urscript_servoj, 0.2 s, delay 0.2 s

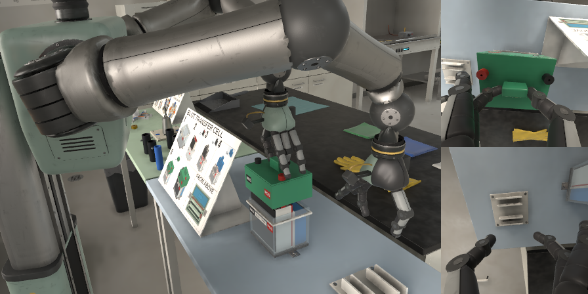R joints 105 20 -124 76 -64 20 41, 625 -173 188, 0 1 -100, -27 96 1, 65, tips 0 -42 145, 23 102 129, 0 41 146, -23 103 129. L joints 112 20 -113 110 -68 14 106, 471 62 242, 0 -1 -100, -28 96 -1, 37, tips 0 29 145, 23 -84 143, 0 -26 146, -23 -78 145. Torso joints 812. Base. Camera 232 -805 643, 10 92 -37, 99 -14 -7
servoj([1.8335, 0.3559, -2.1682, 1.3339, -1.1226, 0.3578, 0.7146]) # right
rq_move(123) # right
set_thumb([0.000, -0.042, 0.145]) # right
set_index([0.023, 0.102, 0.129]) # right
set_middle([0.000, 0.041, 0.146]) # right
set_ring([-0.023, 0.103, 0.129]) # right
servoj([1.9607, 0.3437, -1.9729, 1.9268, -1.1860, 0.2484, 1.8430]) # left
rq_move(179) # left
set_thumb([0.000, 0.029, 0.145]) # left
set_index([0.023, -0.084, 0.143]) # left
set_middle([0.000, -0.026, 0.146]) # left
set_ring([-0.023, -0.078, 0.145]) # left
set_torso([0.812])
set_base([0.000, 0.000, 0.0000])

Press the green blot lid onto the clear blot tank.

servoj([1.8337, 0.3566, -2.1680, 1.3353, -1.1226, 0.3571, 0.7153]) # right
rq_move(122) # right
set_thumb([0.000, -0.043, 0.145]) # right
servoj([1.9079, 0.3348, -1.9963, 1.9150, -1.1638, 0.1944, 1.8369]) # left
rq_move(208) # left
set_thumb([0.000, 0.005, 0.137]) # left
set_index([0.023, -0.089, 0.140]) # left
set_middle([0.000, 0.009, 0.130]) # left
